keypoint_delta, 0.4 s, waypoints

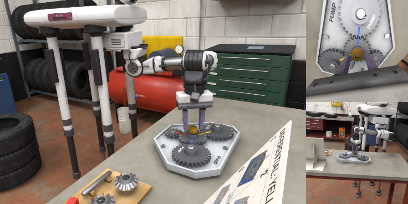R 123 351 701, -1 100 1, -100 0 -9, 42. Base. Camera 429, -1 34 94, 100 4 0

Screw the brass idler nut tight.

R501499501468501547532501449 B500500500
